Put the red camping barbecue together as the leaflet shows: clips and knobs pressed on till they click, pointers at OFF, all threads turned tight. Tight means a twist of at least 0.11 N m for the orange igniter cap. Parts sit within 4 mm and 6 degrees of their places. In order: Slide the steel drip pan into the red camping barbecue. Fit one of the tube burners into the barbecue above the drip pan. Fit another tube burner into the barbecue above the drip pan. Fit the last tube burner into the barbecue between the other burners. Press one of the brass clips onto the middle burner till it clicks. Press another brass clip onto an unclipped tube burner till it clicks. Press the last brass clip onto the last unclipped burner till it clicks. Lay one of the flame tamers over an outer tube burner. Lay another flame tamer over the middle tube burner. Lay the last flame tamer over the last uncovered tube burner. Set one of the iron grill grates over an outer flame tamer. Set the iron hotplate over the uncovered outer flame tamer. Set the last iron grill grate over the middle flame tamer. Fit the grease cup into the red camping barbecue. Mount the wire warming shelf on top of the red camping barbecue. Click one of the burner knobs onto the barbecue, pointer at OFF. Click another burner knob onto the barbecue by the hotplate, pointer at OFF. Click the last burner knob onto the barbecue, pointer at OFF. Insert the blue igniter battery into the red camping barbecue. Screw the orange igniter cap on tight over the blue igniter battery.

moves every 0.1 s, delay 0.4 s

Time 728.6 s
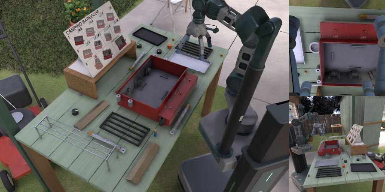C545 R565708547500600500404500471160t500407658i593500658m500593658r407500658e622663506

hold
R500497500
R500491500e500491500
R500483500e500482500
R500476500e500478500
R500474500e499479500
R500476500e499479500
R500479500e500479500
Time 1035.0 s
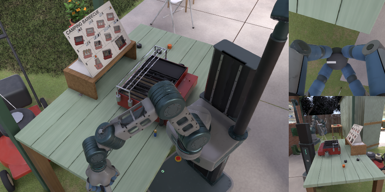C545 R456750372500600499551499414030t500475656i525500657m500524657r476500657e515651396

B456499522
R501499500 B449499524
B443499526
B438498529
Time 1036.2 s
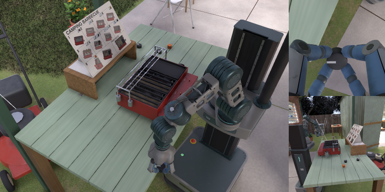C545 R525750398500600499569499427030t500475656i525500657m500524657r476500657e574651432

R499500500 B472499514
B482500507
B492500501
B494500494
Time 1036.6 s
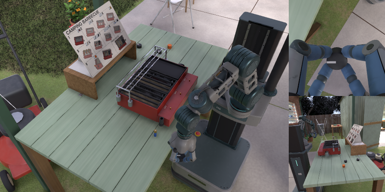C545 R541750407500600499572499431030t500475656i525500657m500524657r476500657e591651446

B486500483
Ri454501464m499453463r546501464 B474500468
R500499503i454501464m499453463r546501464 B463501454
Ri454501464m499453463r546501464 B454502443
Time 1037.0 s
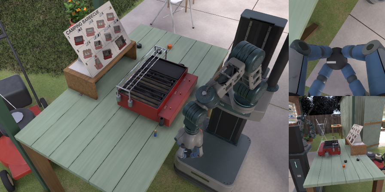C545 R544750411500600499573499432030t500475656i525500657m500524657r476500657e594651451

Ri454501463m499453462r546501464 B448503435
R500499501 B443504430
R500499501 B440504427
B439504427
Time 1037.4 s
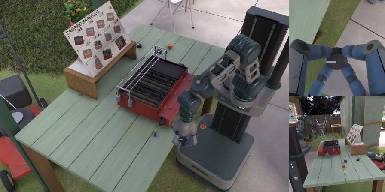C545 R540751435500600499564499423030t500475656i525500657m500524657r476500657e594651468

B441504429
B445504433
B451503441
B458503452
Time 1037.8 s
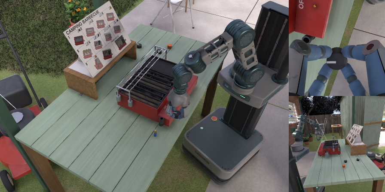C545 R540750482500600499543499410030t500475656i525500657m500524657r476500657e600651497

R500500498501500500500 B468502463
Rt500529484i454501464m499453463r546501464 B478501476
Ri454501463m499453462r546501464 B490501490
R500501498i454501463m499453462r546501464
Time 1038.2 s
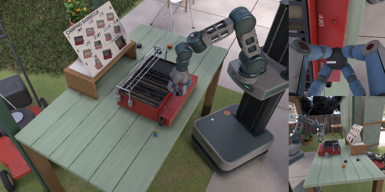C545 R546750512500600499528499404030t500475656i525500657m500524657r476500657e609651521

Ri454501463m499453462r546501464
Ri454501464m499453463r546501464
Ri454501463m499453462r546501463
Ri454501463m499453462r546501464
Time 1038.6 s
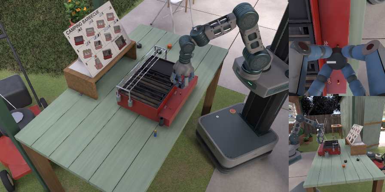C545 R549750520500600500523500403030t500475656i525500657m500524657r476500657e612651526

Ri454501463m499453462r546501464
Ri454501463m499453462r546501464
Ri454501463m499453462r546501464
Ri454501463m499453462r546501464
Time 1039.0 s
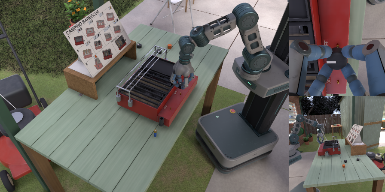C545 R549750520500600500523500403030t500475656i525500657m500524657r476500657e612651525

Ri454501463m498453462r546501464
R500502500i454501463m498453462r546501464
R501508499i454501463m498453462r546501464
R502512498i454501463m498453462r546501464
R501508498i454501463m498453462r546501464
Ri454501463m498453462r546501464
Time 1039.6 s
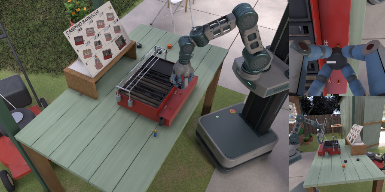C545 R549751520500600500523500403030t500475656i525500657m500524657r476500657e612651526

Ri454501463m498453462r546501464
Ri454501463m498453462r546501464
R500503500i454501463m498453462r546501464
R501513500i454501463m498453462r546501464
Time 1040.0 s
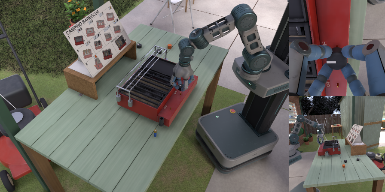C545 R549754519500600500523500403030t500475656i525500657m500524657r476500657e611652525

R501521500500499500500i454501463m498453462r546501464
R500519500i454501463m498453462r546501464
R500514500t500528484i454501463m498453462r546501464
R500511501i454501463m498453462r546501464
R500509501i454501463m498453462r546501464
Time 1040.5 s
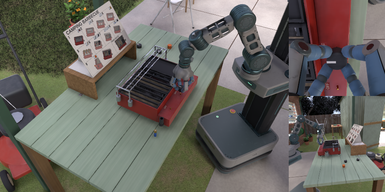C545 R550759519500600500524500403030t500475656i525500657m500524657r476500657e609653525

Ri454501463m498453462r546501464
R500501500i454501463m498453462r546501464
Ri454501463m498453462r546501464
Ri454501463m498453462r546501464
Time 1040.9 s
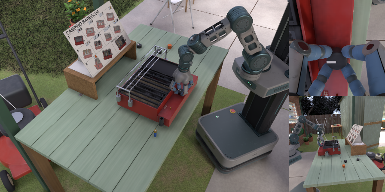C545 R549764519500600500524500403030t500475656i525500657m500524657r476500657e606655525

R500501500i454501463m498453462r546501464
R500506500i454501463m498453462r546501464
R500510500i454501462m498453462r546501463
R500512500i454501462m498453462r546501463
R500515500i454501463m498453462r546501464
Rt500531480i455500466m500454464
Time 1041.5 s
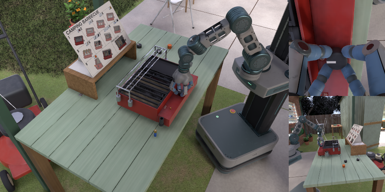C545 R549765519500600500524500403030t500475656i525500657m500524657r476500657e606655525

R501514501
hold
hold
R500510500
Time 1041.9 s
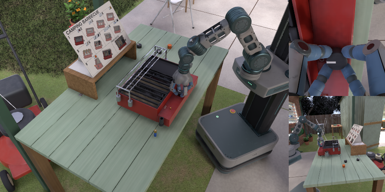C545 R549766519499600499524500403030t500475656i525500656m500524656r476500657e605655525

R500505500
R500501500501500499500
R500498500
hold
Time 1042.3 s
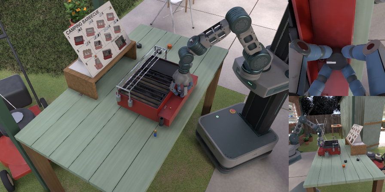C545 R549766519499600499524499403030t500475655i525500656m500524657r476500657e605655525

R500498501
hold
hold
Rt500517492i474500486m500474485r526500485
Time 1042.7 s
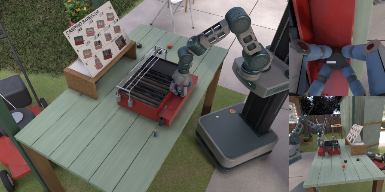C545 R549766519500600500524499403030t500475655i525500656m500524657r476500657e605655525

Rt500499500i499500500m500499500r499500500
R500498500t500498500i502500500m500502500r498500500
R500498500t500496500i504500500m500503500r496500500
hold
Rm500501499
Rt500501500
hold
